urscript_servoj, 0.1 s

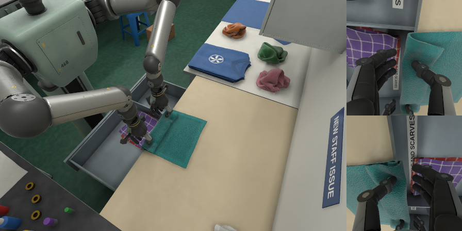R joints 103 17 -125 111 -56 -5 1, 468 -72 804, 11 3 -99, -99 1 -11, 30, tips 0 -24 144, 23 24 147, 0 24 147, -23 24 147. L joints 104 23 -126 113 -56 -5 -4, 467 108 805, 9 -2 -100, 100 0 9, 30, tips 0 24 144, 23 -24 147, 0 -24 147, -23 -24 147. Torso joints 693. Base. Camera 833 -357 1592, -32 49 -81, 87 49 -4
servoj([1.7996, 0.3042, -2.1780, 1.9439, -0.9694, -0.0935, 0.0093]) # right
rq_move(194) # right
set_thumb([0.000, -0.024, 0.144]) # right
set_index([0.023, 0.024, 0.147]) # right
set_middle([0.000, 0.024, 0.147]) # right
set_ring([-0.023, 0.024, 0.147]) # right
servoj([1.8089, 0.4024, -2.1975, 1.9753, -0.9711, -0.0841, -0.0662]) # left
rq_move(195) # left
set_thumb([0.000, 0.024, 0.144]) # left
set_index([0.023, -0.024, 0.147]) # left
set_middle([0.000, -0.024, 0.147]) # left
set_ring([-0.023, -0.024, 0.147]) # left
set_torso([0.693])
set_base([0.000, 0.000, 0.0000])

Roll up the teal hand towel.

servoj([1.7992, 0.2929, -2.1959, 2.0102, -0.9654, -0.2321, 0.0782]) # right
rq_move(193) # right
set_thumb([0.000, -0.024, 0.145]) # right
servoj([1.8029, 0.4011, -2.2129, 2.0452, -0.9659, -0.2307, -0.0072]) # left
rq_move(196) # left
set_thumb([0.000, 0.023, 0.145]) # left
set_torso([0.692])
